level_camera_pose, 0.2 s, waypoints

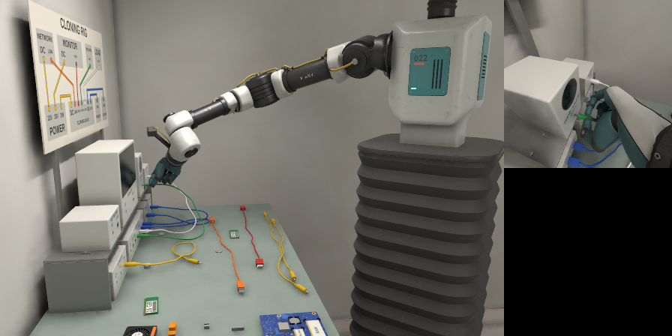R -326 327 1251, -56 83 -6, -11 0 99, 0, tips 17 37 106, 22 56 108, 7 45 63, -10 43 56, -22 42 50. Base. Camera 470, 0 21 98, 100 0 0
R418582563444583494489500599000t500500500i500500500m500500500r500500500l500500500 B500500500

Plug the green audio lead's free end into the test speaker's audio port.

R418582562444583495491500600000t503521485i502479484m500499501r500499501l501500501
